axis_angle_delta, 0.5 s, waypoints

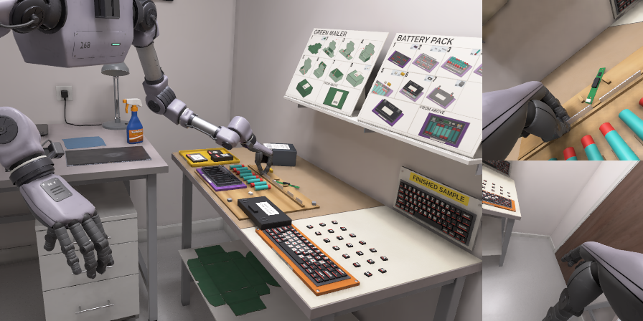R 419 -479 215, 0 0 -100, 100 0 0, 96, tips 15 -12 123, 26 105 124, 5 106 125, -16 106 122, -40 102 103. L 401 554 30, 5 5 -100, -68 -73 -7, 0, tips 15 -40 124, 21 -52 126, 5 -53 126, -11 -40 64, -27 -38 58. Base. Camera 879 -929 593, -35 88 -32, 92 38 6

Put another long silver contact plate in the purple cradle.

right position: 0.0 0.0 0.0
left position: -2.4 -2.5 3.9; thumb: 0.4 -2.5 -1.2; index: -0.1 1.5 -0.7; middle: 0.0 1.4 -0.7; ring: 0.0 0.0 -0.4; little: 0.0 0.0 -0.4
base: 0.0 0.0 0.0
